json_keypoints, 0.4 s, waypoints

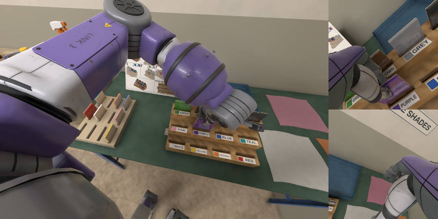R 502 -288 542, 0 0 -100, 100 0 0, 96, tips 15 -12 123, 21 106 124, 4 106 125, -13 107 122. L 432 -4 159, -3 6 -100, -98 -22 2, 3, tips 15 -34 125, 22 -52 126, 4 -52 124, -13 -50 121. Base. Head 28 52. Camera 137 35 544, 54 29 -79, 47 -88 0
{"right": {"points": [501.5, -287.9, 661.6, 443.7, -287.8, 541.5, 559.7, -287.7, 541.7], "thumb": [14.9, -12.0, 123.1], "index": [21.1, 105.6, 124.2], "middle": [3.9, 106.3, 125.3], "ring": [-12.6, 106.7, 121.6]}, "left": {"points": [436.4, -10.9, 278.7, 421.3, -6.7, 159.2, 443.5, -1.8, 158.7], "thumb": [15.4, -34.1, 125.1], "index": [22.1, -51.6, 126.0], "middle": [3.8, -52.2, 123.8], "ring": [-12.8, -50.2, 121.2]}, "base": [0.0, 0.0, 0.000], "head": [0.488, 0.908]}

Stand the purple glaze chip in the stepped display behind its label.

{"right": {"points": [501.7, -287.9, 661.3, 443.9, -287.7, 541.2, 559.9, -287.7, 541.4]}, "left": {"points": [439.2, -9.2, 269.9, 422.7, -6.4, 150.7, 442.1, -1.8, 149.8], "thumb": [16.9, -60.1, 115.1], "index": [20.3, -40.2, 121.7], "middle": [4.2, -49.4, 122.3], "ring": [-11.9, -45.7, 119.4]}, "base": [0.1, 0.0, 0.000], "head": [0.485, 0.908]}
